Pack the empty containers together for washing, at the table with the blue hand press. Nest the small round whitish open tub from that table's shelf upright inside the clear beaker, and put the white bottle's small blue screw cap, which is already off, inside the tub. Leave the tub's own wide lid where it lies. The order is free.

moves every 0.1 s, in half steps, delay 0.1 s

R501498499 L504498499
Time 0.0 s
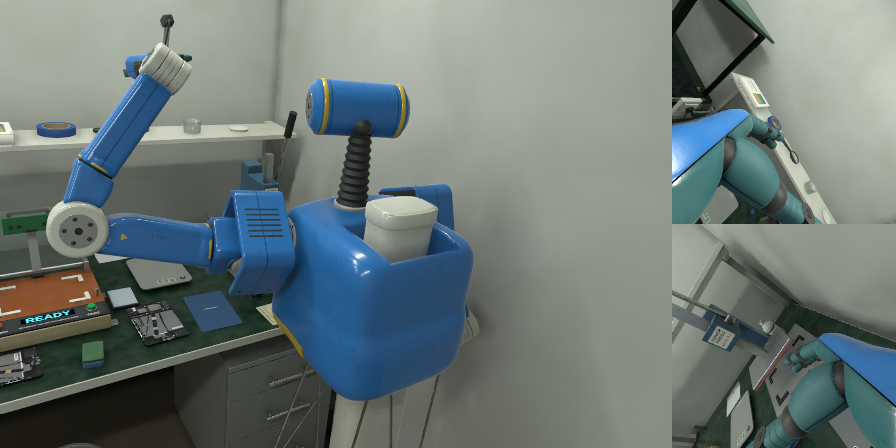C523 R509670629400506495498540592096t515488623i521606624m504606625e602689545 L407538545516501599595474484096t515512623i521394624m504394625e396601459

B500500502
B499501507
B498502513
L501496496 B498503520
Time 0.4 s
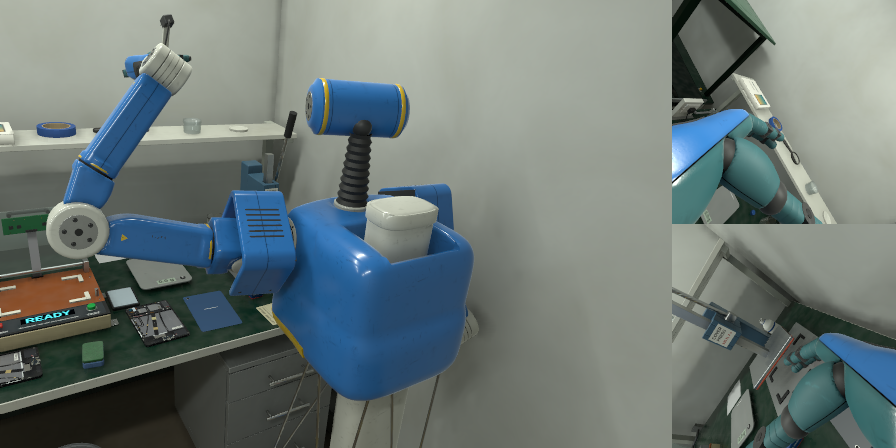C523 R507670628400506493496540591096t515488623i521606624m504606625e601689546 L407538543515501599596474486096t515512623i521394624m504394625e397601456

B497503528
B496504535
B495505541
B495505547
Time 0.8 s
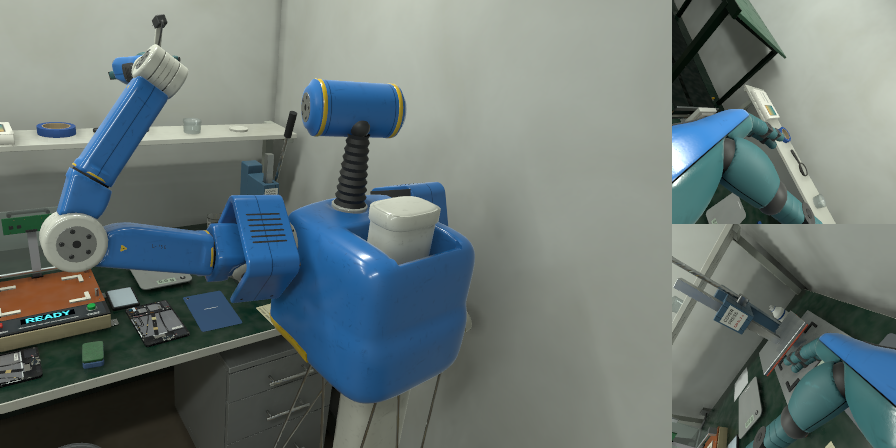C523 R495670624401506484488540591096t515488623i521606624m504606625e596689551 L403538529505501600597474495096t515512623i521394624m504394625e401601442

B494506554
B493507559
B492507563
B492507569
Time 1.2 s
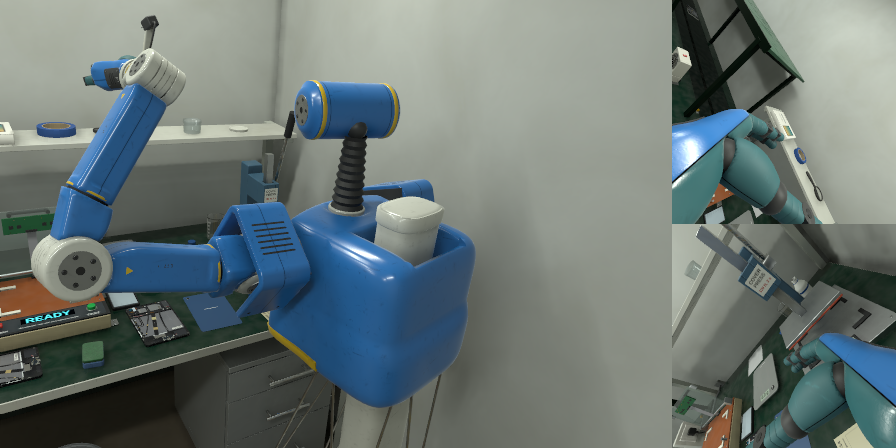C523 R475670613405506468473540587096t515488623i521606624m504606625e587689558 L400538505489501599596474511096t515512623i521394624m504394625e413601419

R504496499 B491508574
B491509579
B490509581
B490510583
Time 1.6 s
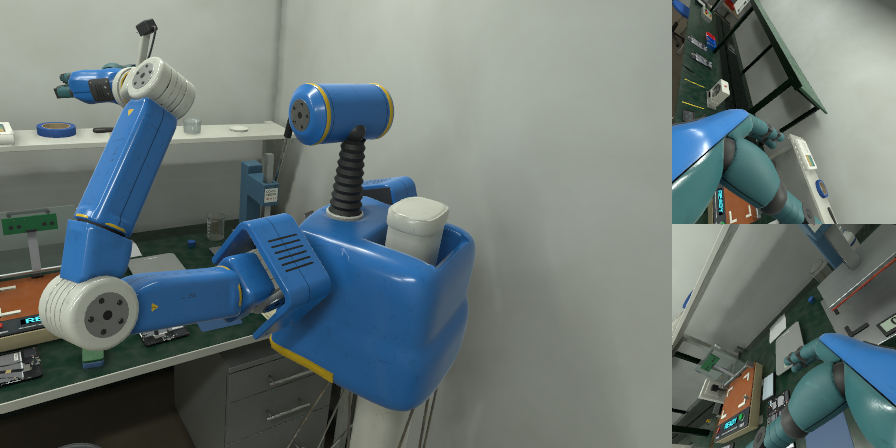C523 R452670594415506448454540579096t515488623i521606624m504606625e574689565 L402538472467501594591474532096t515512623i521394624m504394625e434601391

B490510585
B490510588
B489509589
B489510590
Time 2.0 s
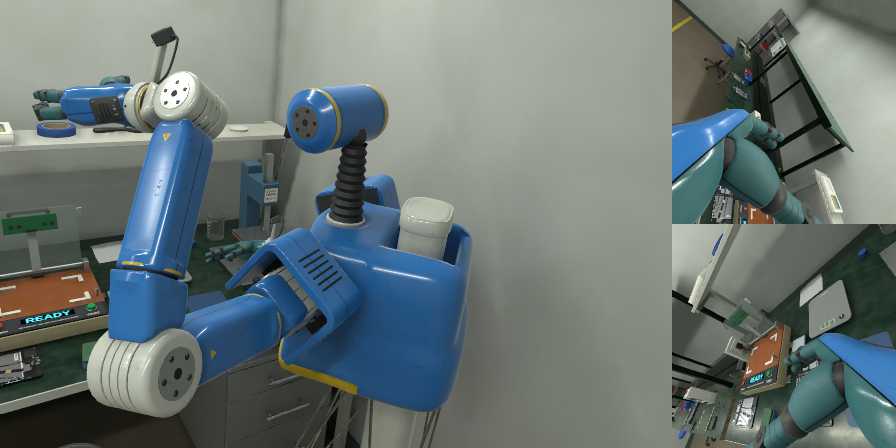C523 R431670567430506429436540566096t515488623i521606624m504606625e556689569 L413538437445501583580474553096t515512623i521394624m504394625e464601366

B489510591
B489510588
B489510588
B490510587
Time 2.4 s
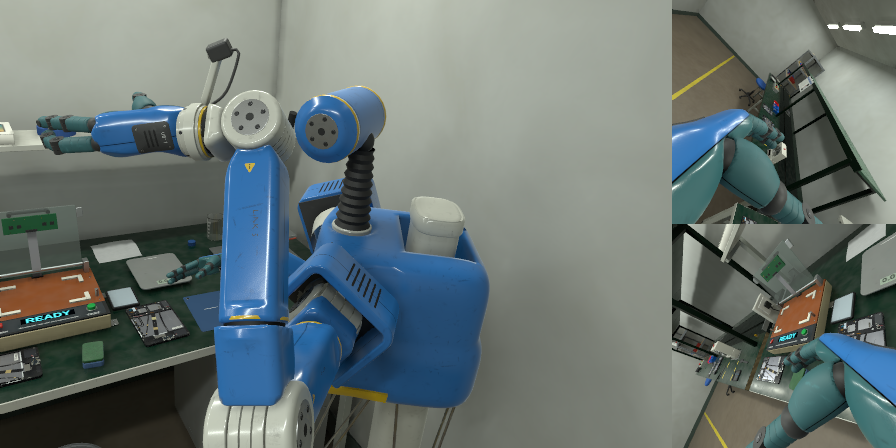C523 R418670535451506413422540547096t515488623i521606624m504606625e538689569 L434538404425501567564474572096t515512623i521394624m504394625e501601349

B490509584
B490509580
B491509578
B492508574
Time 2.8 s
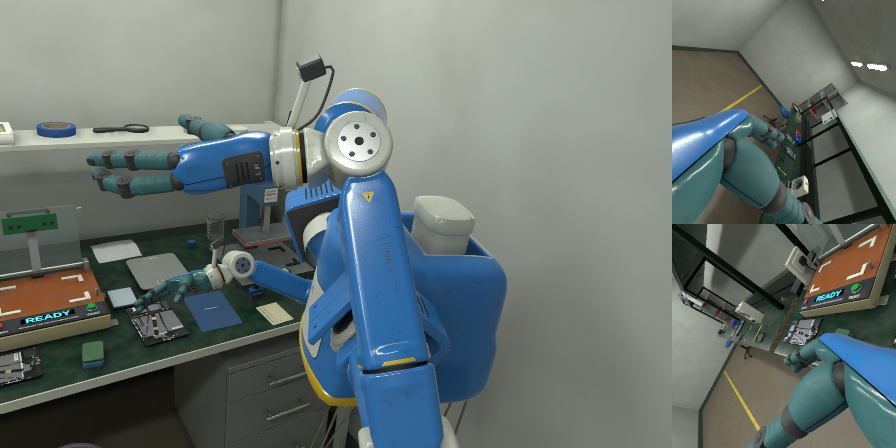C523 R413669503472506404413540528096t515488623i521606624m504606625e522689564 L459538380412501547546474585096t515512623i521394624m504394625e537601342

B492507569
B492507564
B493507560
B494506554
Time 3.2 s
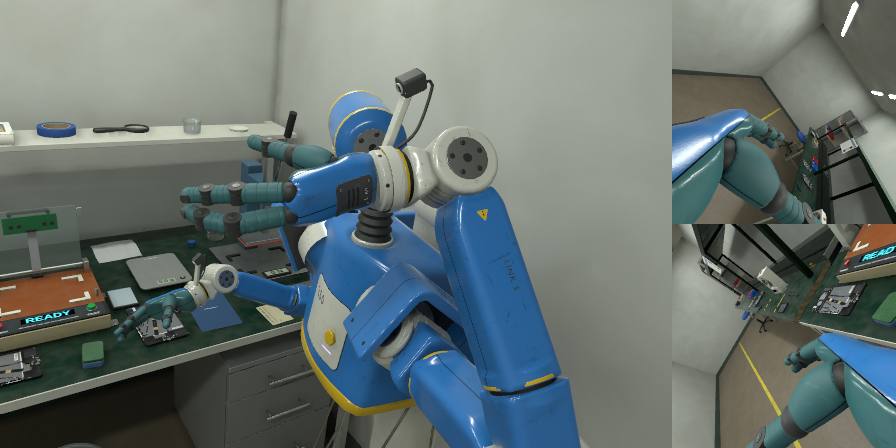C523 R415669478491506401409540511096t515488623i521606624m504606625e511689558 L483538366405501530529474592096t515512623i521394624m504394625e567601342

B494506549
B495505542
B496504535
B497503528
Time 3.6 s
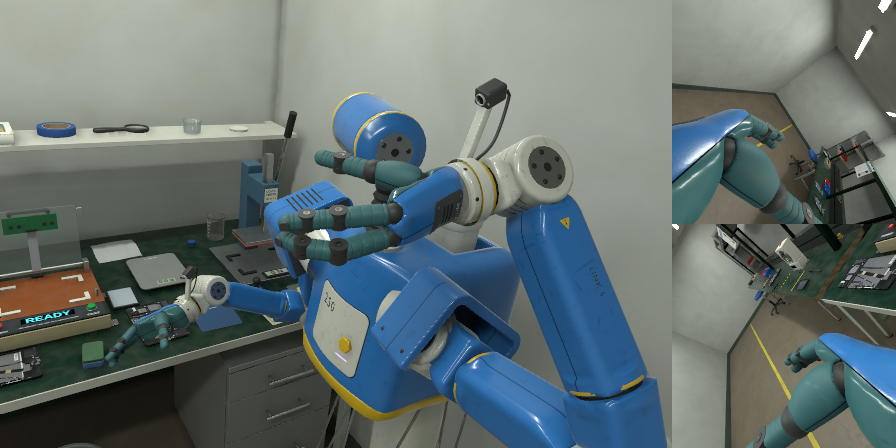C523 R419669461503506400408540499096t515488623i521606624m504606625e503689553 L501538358402501518517474595096t515512623i521394624m504394625e586601346

B497503521
B498502514
hold
B500495502
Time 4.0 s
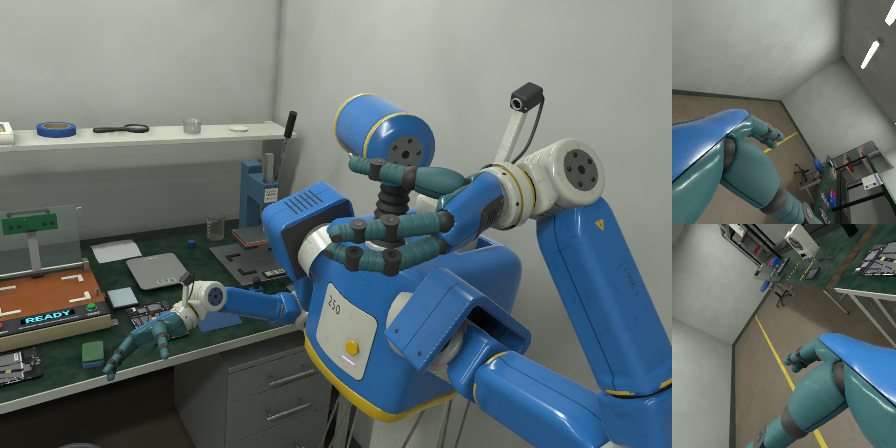C523 R421669455508506400408540495096t515488623i521606624m504606625e501689551 L507538356401501513513474596096t515512623i521394624m504394625e593601348

B500485500
B500470500
B500458500
B500446500
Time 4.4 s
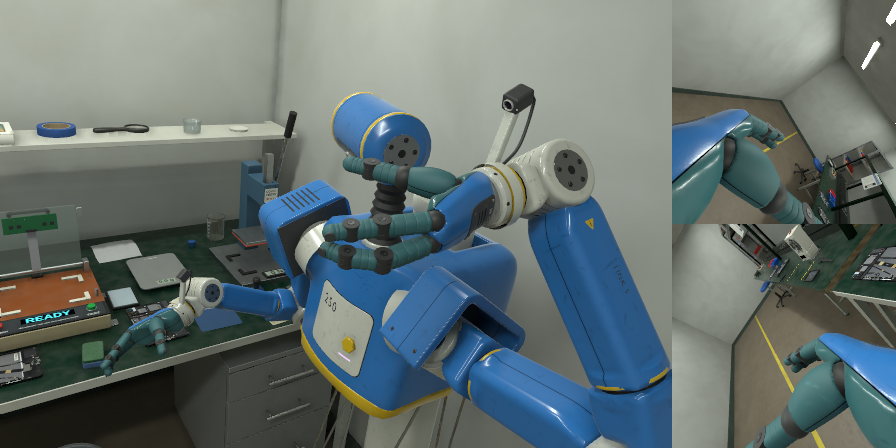C523 R415669462508507401408540495096t515488623i521606624m504606625e495689560 L503539362401500513513474596096t515512623i521394624m504394625e588600357

B500439500
B500435500
B500436500
B500438500
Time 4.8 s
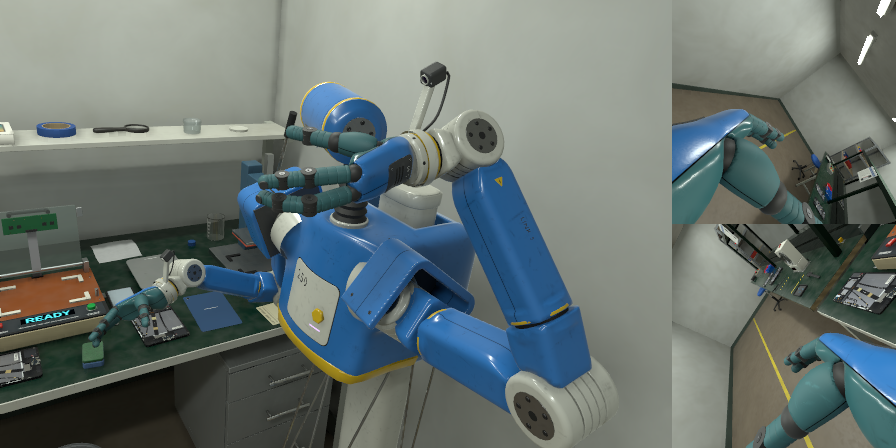C523 R399670486508506400409540495096t515488623i521606624m504606625e480689581 L485538388401501513512475596096t515512623i521394624m504394625e573600378

B500445500
B500456499
B500468499
B500480500
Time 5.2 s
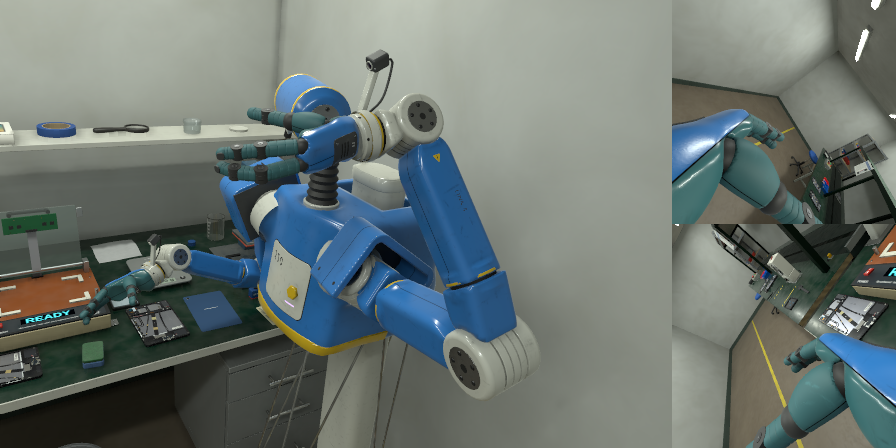C523 R387670503508505400409540495096t515488623i521606624m504606625e469689597 L473538404401502513512475596096t515512623i521394624m504394625e561601393

hold
hold
hold
hold
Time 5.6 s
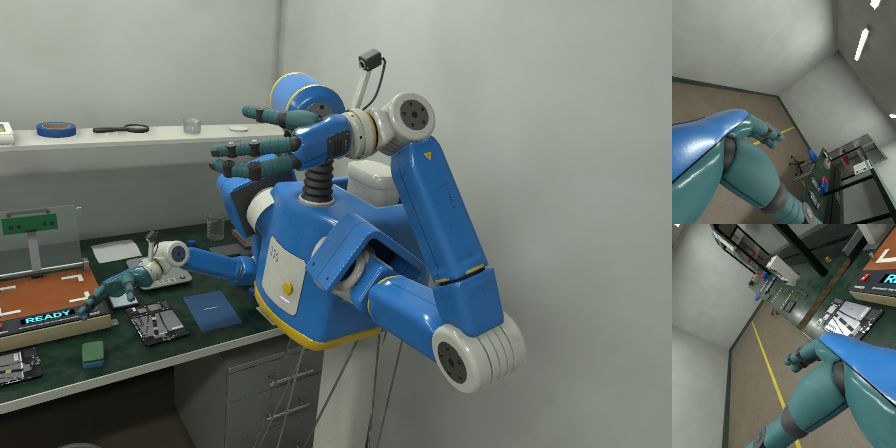C523 R388669502508506400408540495096t515488623i521606624m504606625e468690598 L474538403401501513513474596096t515512623i521394624m504394625e560602394

hold
hold
hold
hold
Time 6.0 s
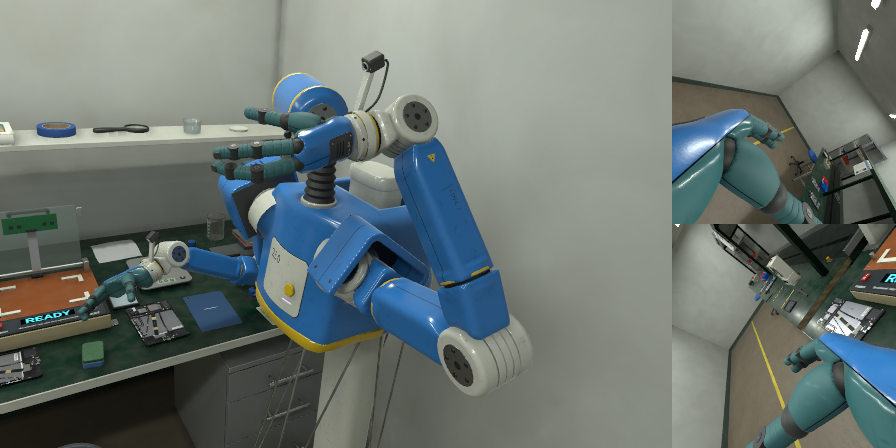C523 R387670503508506400409540495096t515488623i521606624m504606625e468689598 L474538404401501513513474596096t515512623i521394624m504394625e560601395

hold
hold
R495494518500502506500t500510501i500490501m500489500
R488488539501504510500t500512501i500488501m500488500
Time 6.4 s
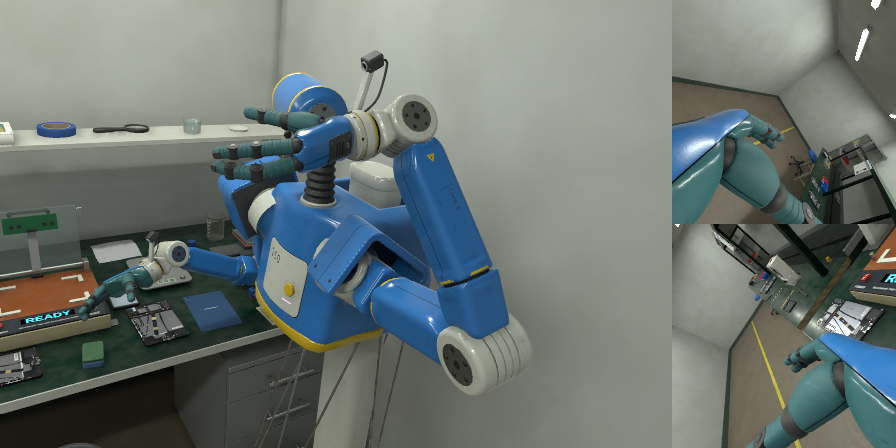C523 R387669503507506400408539496096t515490624i521603625m504604625e468689599 L474538403401501513513474596096t515512623i521394624m504394625e560601395

R478484563501508516500t500513501i500487500m500488500
R473480576502512520500t500512500i500489500m500488500
R466480594504516524500t500512500i500488500m500488500
R463478603504518527500t500512500i500489500m500488500
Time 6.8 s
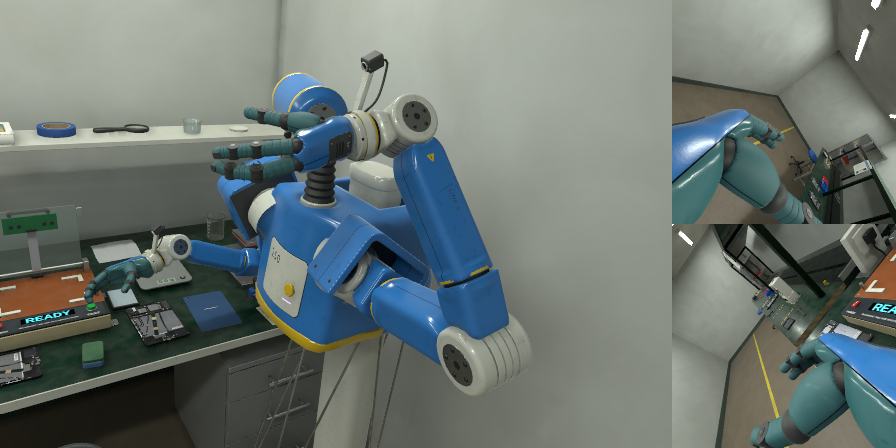C523 R382666517499509400404527503065t515507625i521586625m504587625e472684607 L474538403401501513513474596096t515512623i521394624m504394625e560601395

R458478612505522526500t500504500i500495500m500495500
R458480612505524523500t500503500i500497500m500496500
R458482612507526521500i500498500m500499500
R457486611507526521500t500506500i500495500m500498500
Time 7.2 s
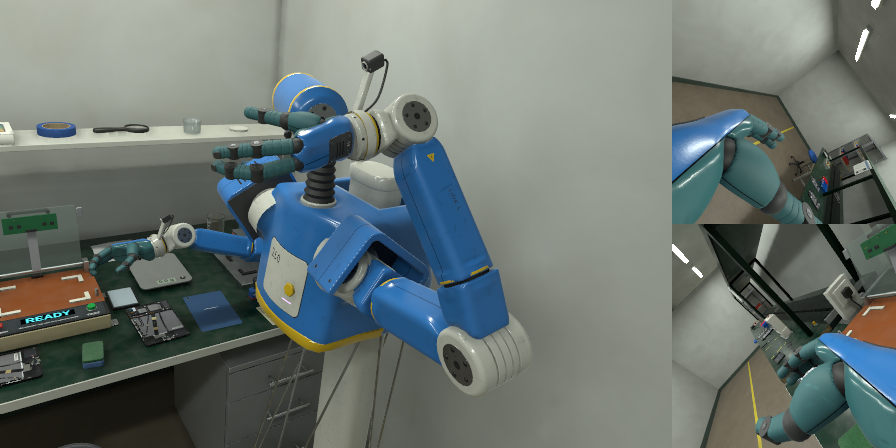C523 R373663539483511402402511518053t515513625i521580625m504580625e478677614 L474538404401501513513474596096t515512623i521394624m504394625e560601395

R457488611507528519500t500501500i500498500
R457492614507530516500i500501500
R461494612508532511500t500499500
R462498614507534510500
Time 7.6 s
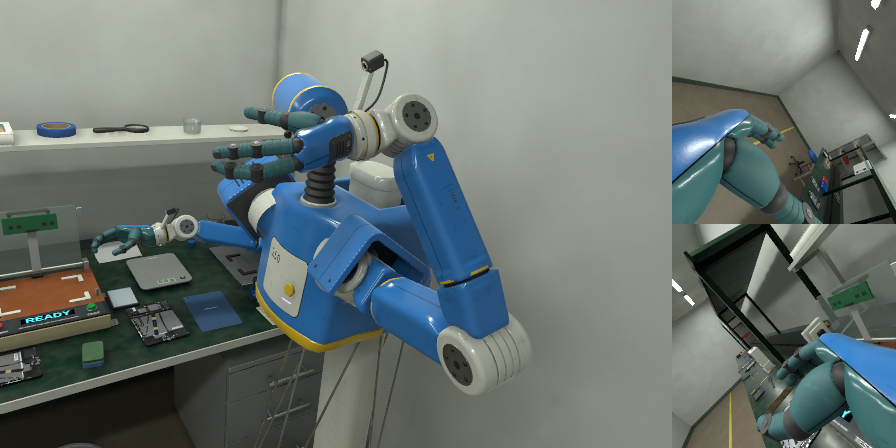C523 R364661560463514408407499537050t515514625i521579625m504579625e483673617 L474538404401501513513474596096t515512623i521394624m504394625e560601395

R462500614507534507500
R465504614507536507500
R468504614508538506500
R471508614508540503500
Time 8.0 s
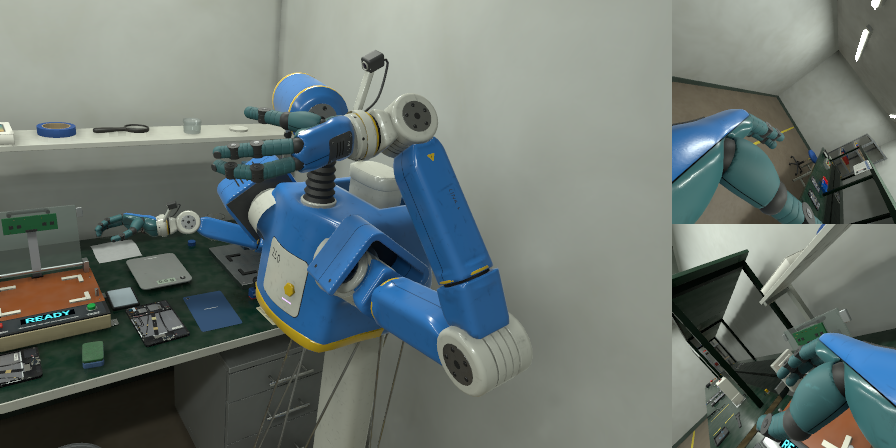C523 R357662583442516420418493557050t515514625i521579625m504579625e485675614 L474538404401501513513474596096t515512623i521394624m504394625e560601395

R475512613508540500500
R479514614507540499500
R485516614506542497500
R489518610504542496500
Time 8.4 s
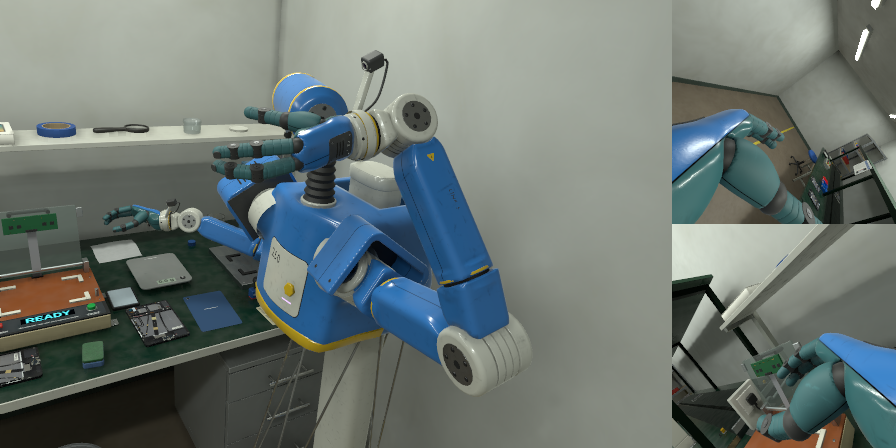C523 R352665606423520439436490576050t515514625i521579625m504579625e483683606 L474538404401501513513474596096t515512623i521394624m504394625e560601395

R495520607504542496500
R499522603506542494500
R505524601504542493500
R511526598503542492500
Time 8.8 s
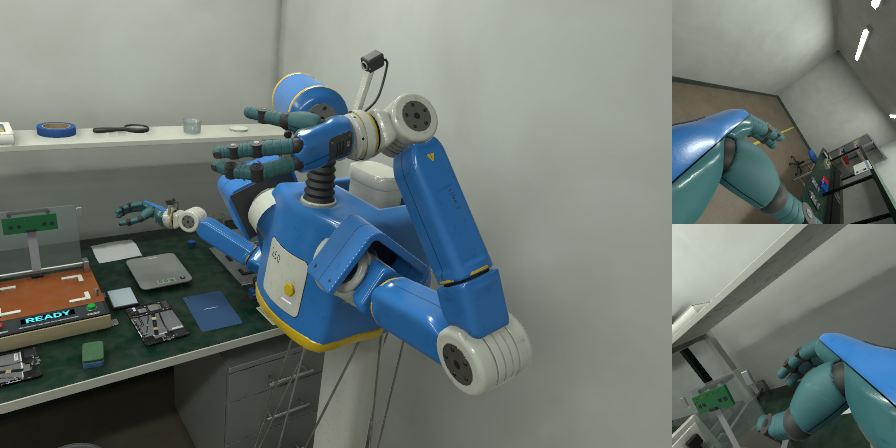C523 R351669627411525463459489591050t515514625i521579625m504579625e477690595 L474538404401501513513474596096t515512623i521394624m504394625e560601395

R518526594502542490500
R521528591503542489500
R527528585503542489500
R531528581503542489500
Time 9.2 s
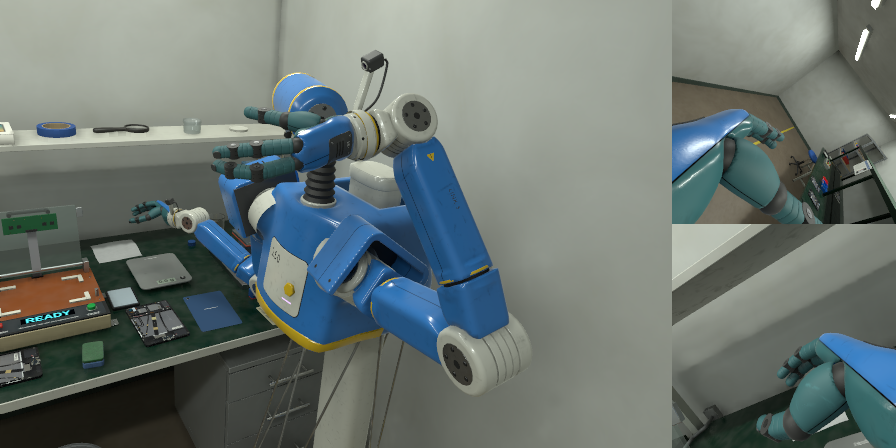C523 R355675646406531488484489598050t515514625i521579625m504579625e469695586 L474538404401501513513474596096t515512623i521394624m504394625e560601395

R538528577500542489500
R541530572502542487500
R545528567502542487500
R550530563500540486500
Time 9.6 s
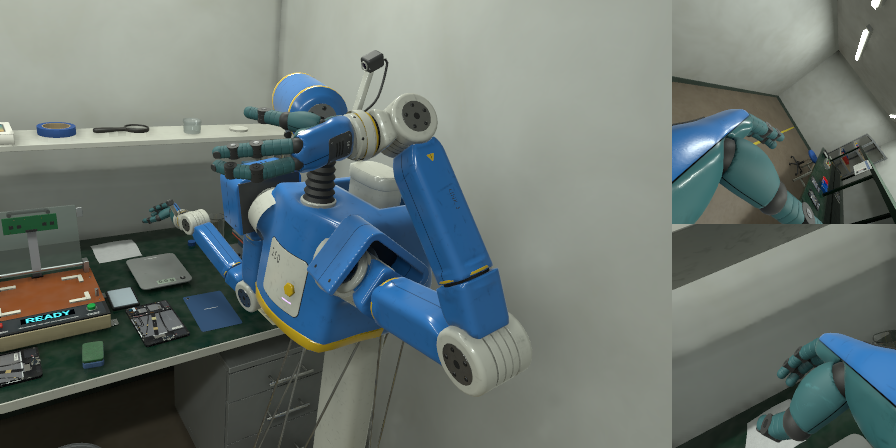C523 R363682661409539514511489599050t515514625i521579625m504579625e461697577 L474538404401501513513474596096t515512623i521394624m504394625e560601395

R554528559499540487500e460504464
R558528555499540487500e458502465
R561528546499542487500e457500464
R563528542497540486500e457498464
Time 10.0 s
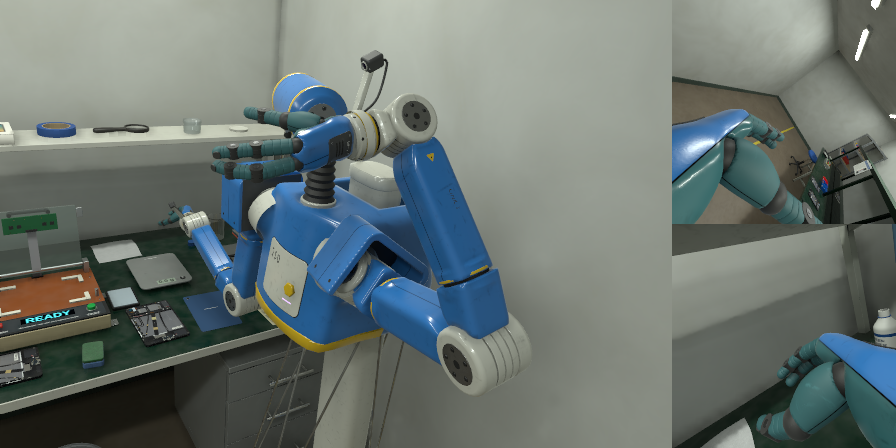C523 R374688672419547537535488593050t515514625i521579625m504579625e453698570 L474538404401501513513474596096t515512623i521394624m504394625e560601395

R566528537499540484500e457496467
R566526531499540484500e458494468
R567528524496542484500
R559530521495538486500
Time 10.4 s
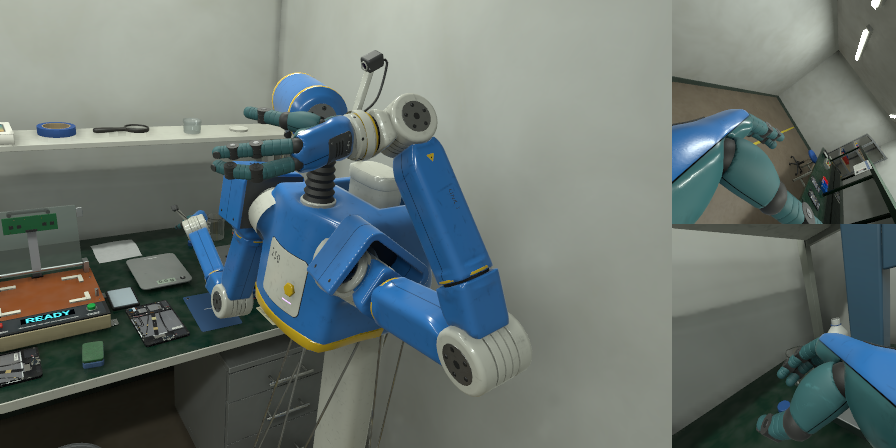C523 R388694679437555555557485581050t515514625i521579625m504579625e446697564 L474538404401501513513474596096t515512623i521394624m504394625e560601395

R536544532497530489500
R510560543499520493500
R489566546
R478560541
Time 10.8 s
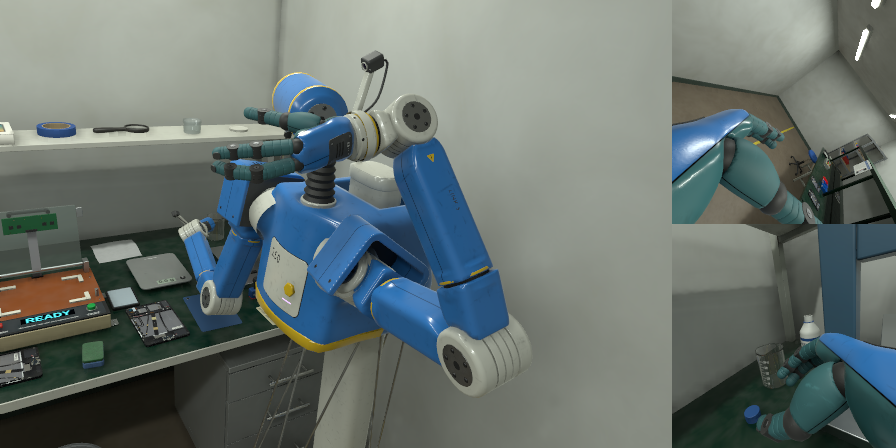C523 R392705686449559563568482572050t515514625i521579625m504579625e439695565 L474538403401501513513474596096t515512623i521394624m504394625e560601395

R477546531
R484530521
R494514511
hold
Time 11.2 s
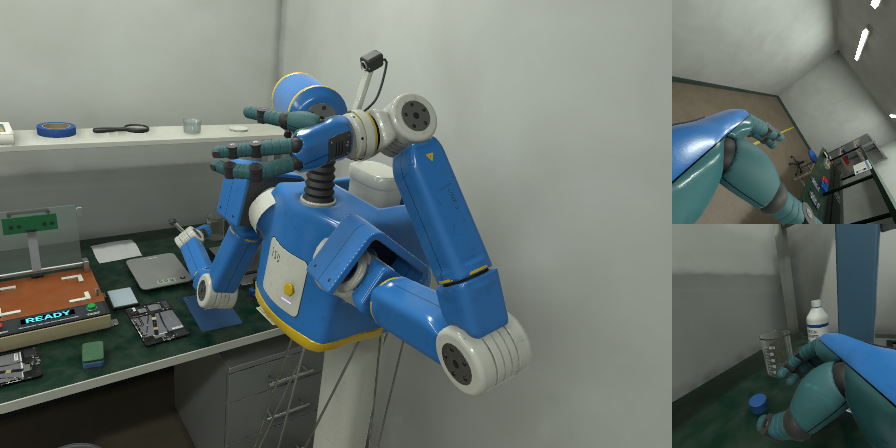C523 R389712690449559563568482572050t515514625i521579625m504579625e436694569 L474538404401501513513474596096t515512623i521394624m504394625e560601395

R501498501
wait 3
R501498501
R503496503
hold
hold
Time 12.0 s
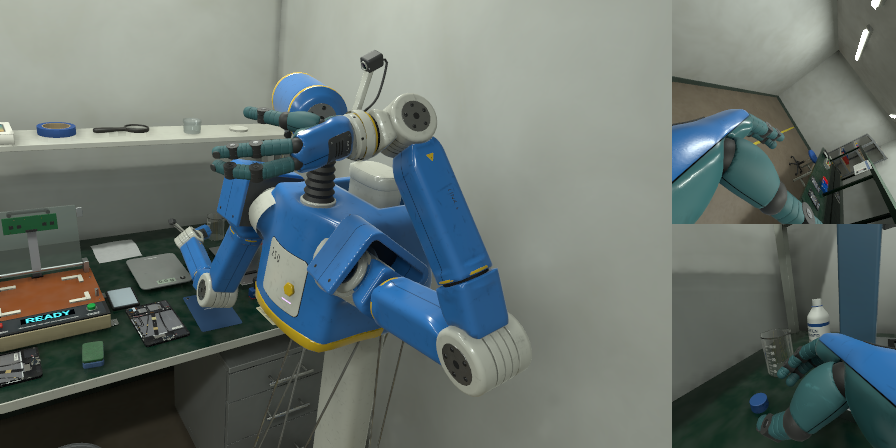C523 R389712691449559563568482572050t515514625i521579625m504579625e436694570 L474538404401501513513474596096t515512623i521394624m504394625e560601395

hold
R495504515
R489512532
R485518551
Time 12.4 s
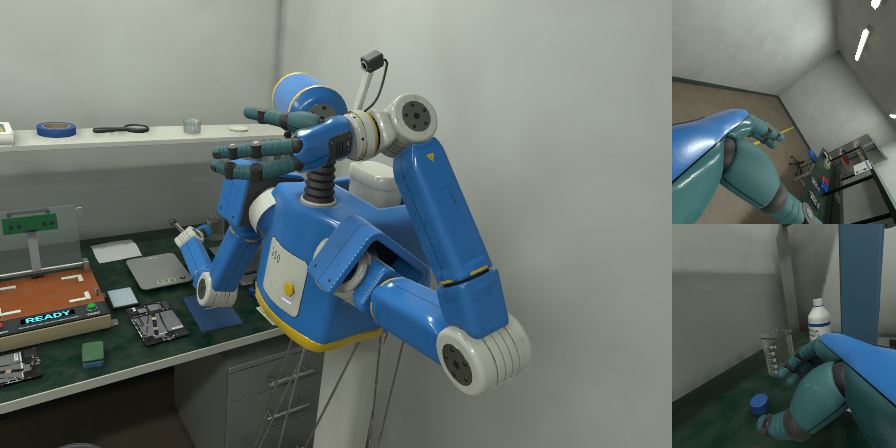C523 R388713693449559563568482571050t515514625i521579625m504579625e435693572 L474538403401501513513474596096t515512623i521394624m504394625e560601395

R482524556
R483524555501500499500
R485526545
R489524532t500505500i500497500m500498500
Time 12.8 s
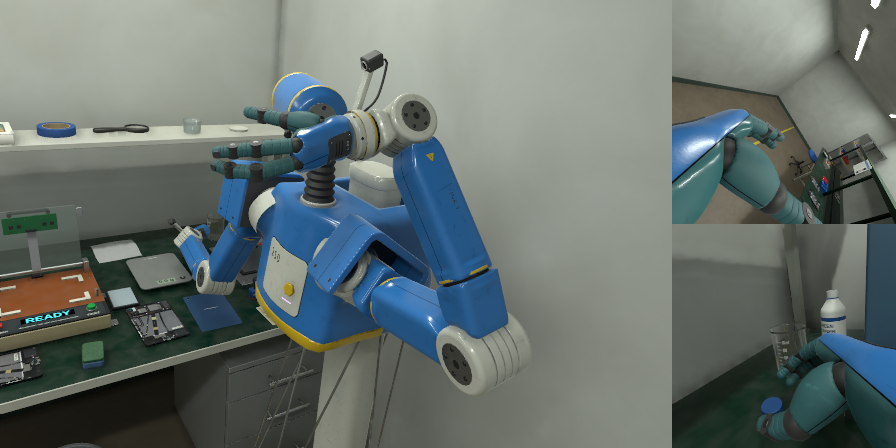C523 R384718704449559563568481571050t515514625i521579625m504579625e432689583 L474538404401501513513474596096t515512623i521394624m504394625e560601395

R494526523i500495500m500495500
R497524514i500497500m500498500
R498524510i500498500m500497500
R500514506t500505499i500497499
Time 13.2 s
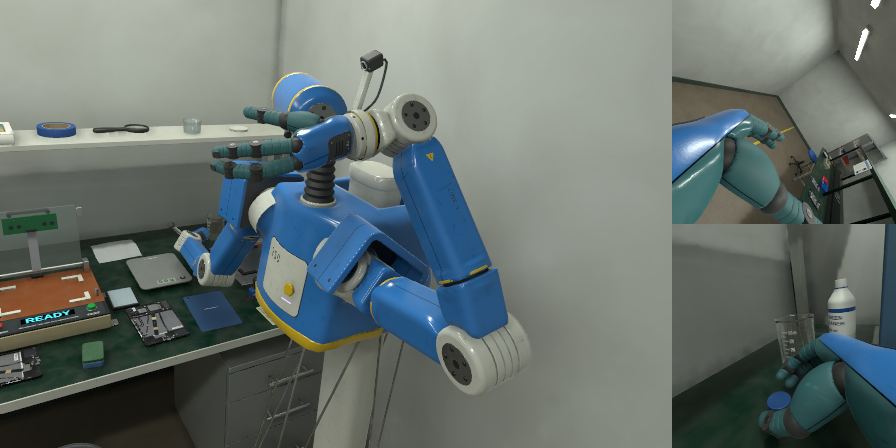C523 R383723707449559563568481571042t515519625i521575625m504576625e432686588 L474538404401501513513474596096t515512623i521394624m504394625e560601395

Rt500500499i500499500m500499500
Rt500499500m500499500
Rt500504501i500495501m500494500
R501498499t500510501i500488500m500488500
Rt500508500i500491500m500492500
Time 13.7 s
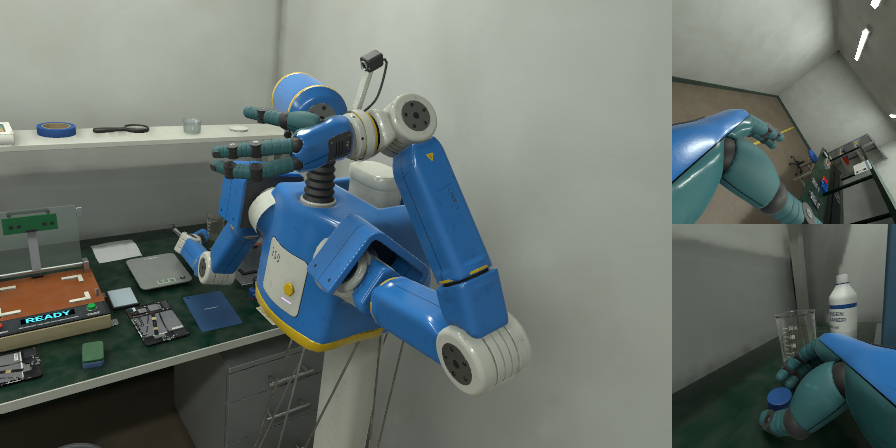C523 R383724707449559563568481571035t515522625i521572626m504572626e432686589 L474538404401501513513474596096t515512623i521394624m504394625e560601395

Rt500505499i500496499m500497499
Rt500509497i500496498m500497498
Rt501514496i500493498m500495498
Rt500512497
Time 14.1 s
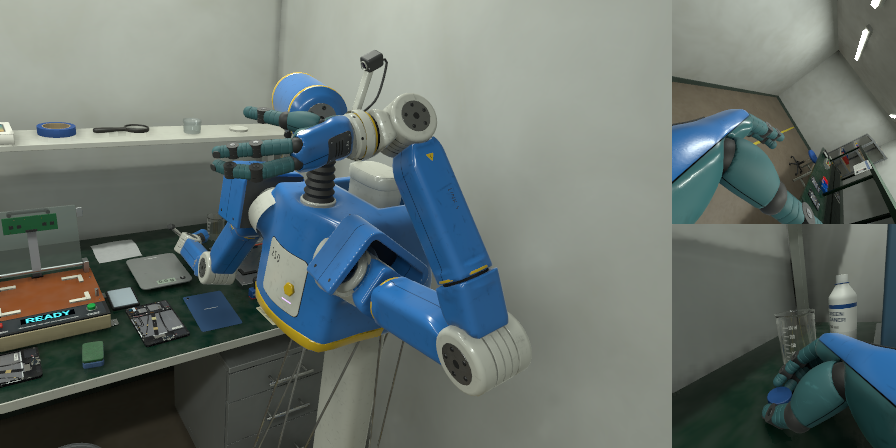C523 R383724707449559563568481571022t516529624i521564625m504567625e432686589 L474538404401501513513474596096t515512623i521394624m504394625e560601395

Rm500493498
Rm500492497
Rt499510497m501491497
hold
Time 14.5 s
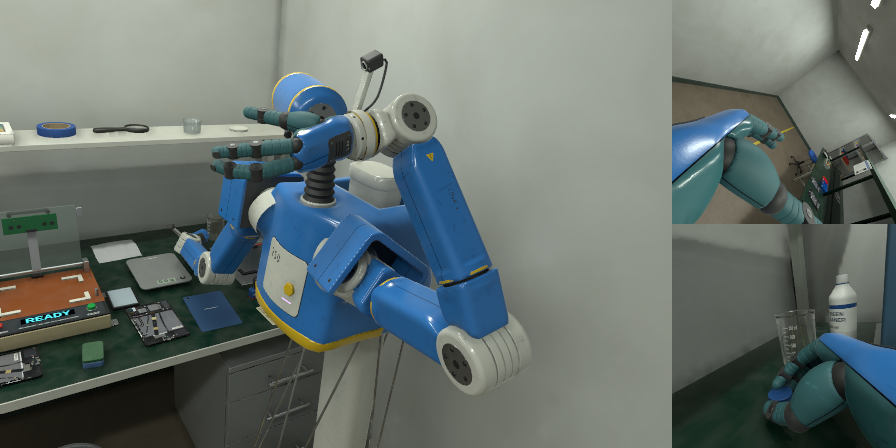C523 R383724707449559563568481571019t516530624i521560624m503567625e432686589 L474538404401501513513474596096t515512623i521394624m504394625e560601395

hold
R503480500t499508498i500499500
R504458499t498506499i500501501m500492498
R504432496i500501500
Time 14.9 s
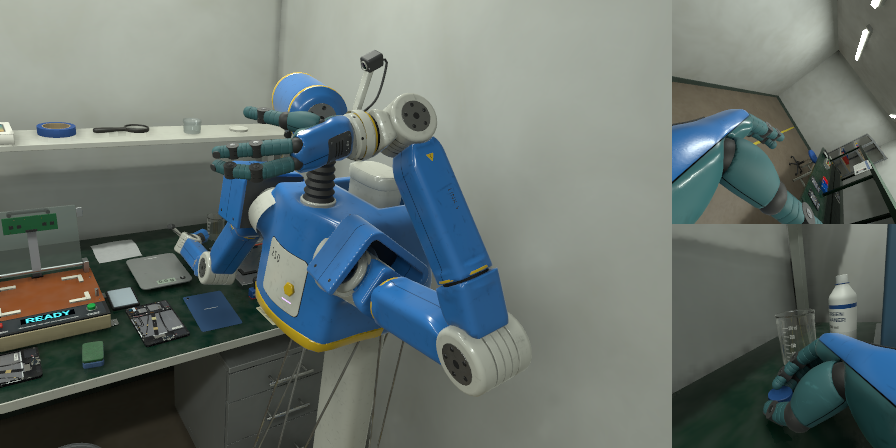C523 R383722707449559563568481571019t516530624i521560624m504567625e432687587 L474538404401501513513474596096t515512623i521394624m504394625e560601395

R507418493t498507498m500493498
R510398487499500501500t499508498
R514388483499502501500
R516380476500504500500e493504481
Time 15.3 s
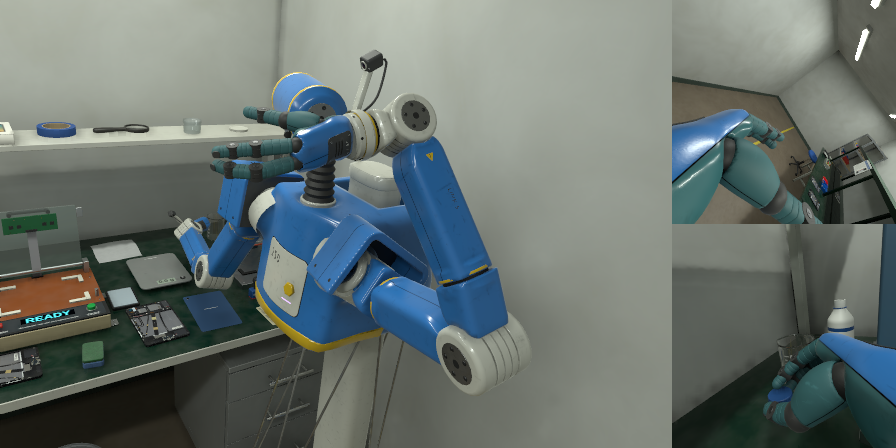C523 R385706705449559563568482571020t516529624i521561624m504567626e430688583 L474538404401501513513474596096t515512623i521394624m504394625e560601395

R520380472499508499500
R523382466499510499500t499509497i499497499
R525382462497510500500t499510497i499496499m501492497
R528386460499510499500t499511497
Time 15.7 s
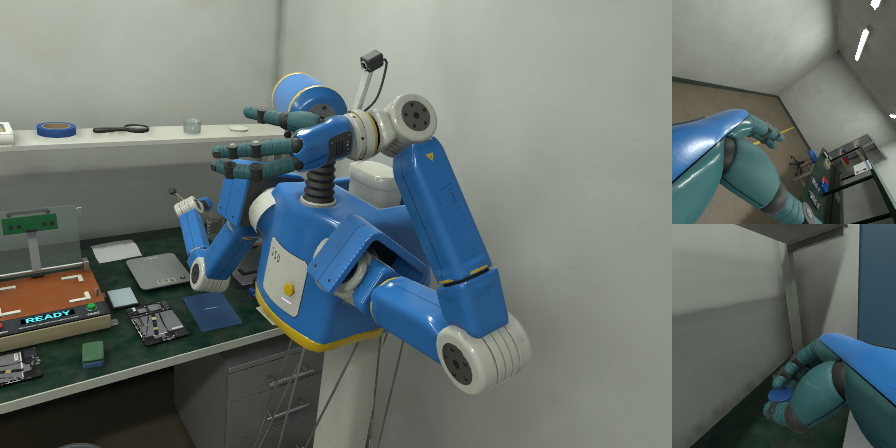C523 R388684699453560565571482568019t516530624i521560624m504567626e427687579 L474538404401501513513474596096t515512623i521394624m504394625e560601395

R528386457499512499500
R529388458499512499500e466480497
R528386460499512499500e465476504
R528386462499512499500e462470512
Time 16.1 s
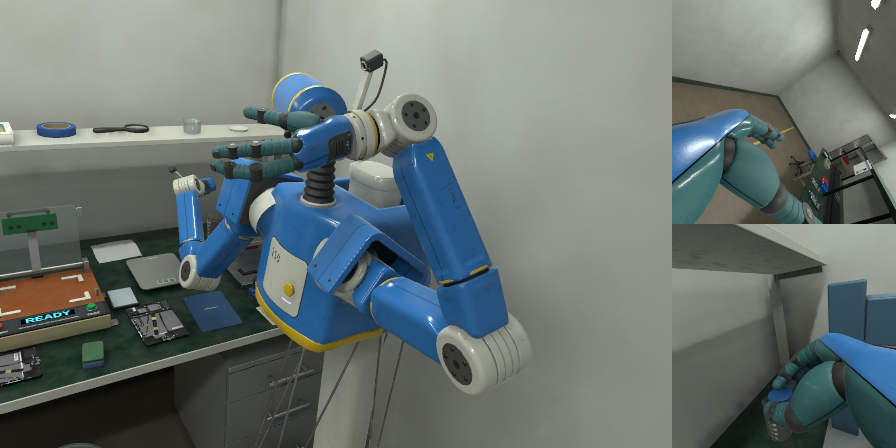C523 R394662691458561567576483563019t516529624i521560624m504567626e420684578 L474538404401501513513474596096t515512623i521394624m504394625e560601395

R525384468499512499500e454460519
R520382475497512500500e450450529
R514380483497510500500e450440540
R511378495499510499500t498507499i500499500m500493498
